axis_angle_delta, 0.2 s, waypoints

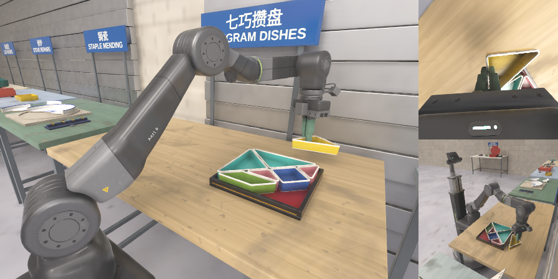R 681 -287 85, -4 -6 -100, -54 -84 7, 4. Base. Camera -52 -435 320, 76 56 -34, 60 -80 0

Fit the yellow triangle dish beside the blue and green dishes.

position: -2.6 -0.7 0.9; rotation: 0.01 0.03 -1.00 8.6; gripper: 0.0
